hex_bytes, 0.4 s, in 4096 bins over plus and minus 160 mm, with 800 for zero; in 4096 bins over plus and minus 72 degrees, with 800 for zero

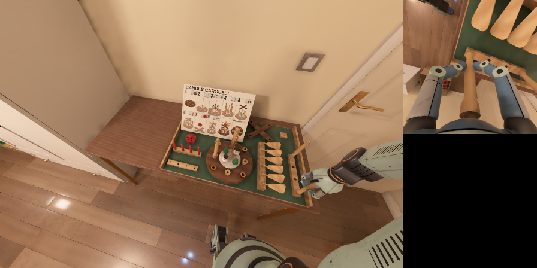R 474 616 160, 1 100 0, 40 0 92, 13, tips 0 -15 147, 13 8 147, -13 7 147. Base. Camera 743, 0 81 59, 100 0 0

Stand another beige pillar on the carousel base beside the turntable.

BF06D26057FE8007F2FFF8008057FB80B7F88068018017FF800800800
